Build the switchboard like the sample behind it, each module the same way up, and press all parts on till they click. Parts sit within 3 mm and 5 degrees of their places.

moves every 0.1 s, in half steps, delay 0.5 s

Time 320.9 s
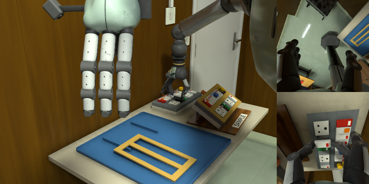C521 R549631580500600500422500563039t500471645i523580645m500527646r477578645e598516545 L491537351500600499512501599126t500576645i523426647m500426647r477426647e537455291

Ri500506495r500510492
Ri500506495r500508493
hold
hold
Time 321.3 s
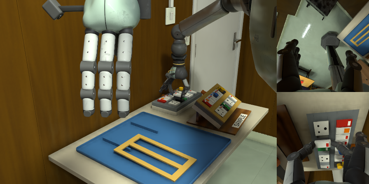C521 R548631580500600500422500563039t500471645i523593637m500527646r477592638e598516545 L491537351500600499512501599126t500576645i523426647m500426647r477426647e537455291

R502506496
R502514493
R500516494
R501512499
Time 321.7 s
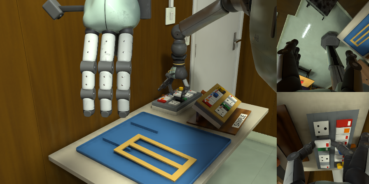C521 R548631580500600500422500563039t500471645i523601630m500527646r477602630e598516545 L491537351500600499512501599126t500576645i523426647m500426647r477426647e537455291

R503510497
R503508497
R502510496
R502512496
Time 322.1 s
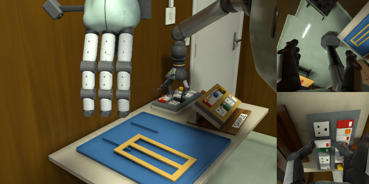C521 R548633580500600500422500563039t500471645i523603629m500527646r477603628e597517545 L491537351500600499512501599126t500576645i523426647m500426647r477426647e537455291

R500512497
R501512499
hold
hold
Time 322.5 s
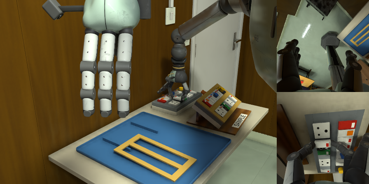C521 R548636580500600500422500563039t500471645i523603629m500527646r477603628e596518545 L491537351500600499512501599126t500576645i523426647m500426647r477426647e537455291

hold
hold
Rt500514496i500502498m500477493
R501500499t500505499i500501499m500492499
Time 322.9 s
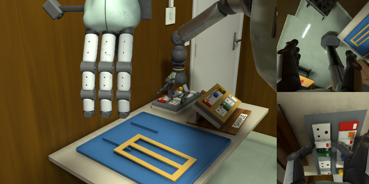C521 R548638580500600500422500563038t500471644i523603629m500527646r477603628e595519545 L491537350500600500512500599126t500576645i523426647m500426647r477426647e537455291

R501498499t500499500i500499500m500500501
Rm500501500
R501498499
R501494499t500499500m500501499
R503482497t500497500m500502500
R503470497m500503500
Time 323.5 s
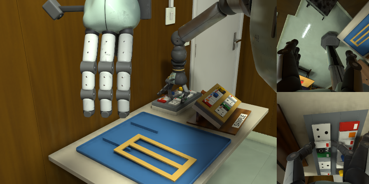C521 R548638580500600500422500563041t500470644i523602629m500528647r477603628e595519545 L491537351500600499512501599126t500576645i523426647m500426647r477426647e537455291

R503468497i500505496m500502500
R501472499i500504496r500500501
R501482499
Ri500504497r500499501
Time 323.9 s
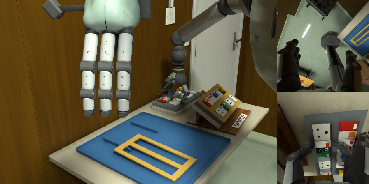C521 R548637580500600500422500563044t500468645i523598633m500530646r477603628e596518545 L491537351500600499512501599126t500576645i523426647m500426647r477426647e537455291

hold
hold
R503498497501500501500t500501500m500498500
R503498497503500506500t500505500m500495500
